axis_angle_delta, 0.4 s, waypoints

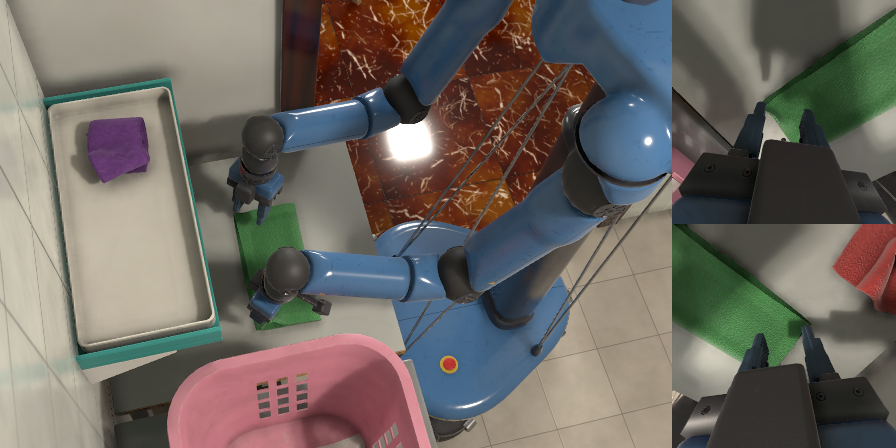R 548 -78 915, 14 13 -98, 72 -69 1, 44. L 561 126 915, 14 -13 -98, -72 -70 -1, 44. Base. Camera 680 728 2514, -16 -41 -90, -97 24 6

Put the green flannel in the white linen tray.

right position: -0.7 -0.9 -1.3; rotation: 0.28 -0.31 -0.91 28.1
left position: -1.2 0.7 -1.3; rotation: -0.29 -0.32 0.90 26.9
base: 0.0 0.0 0.0
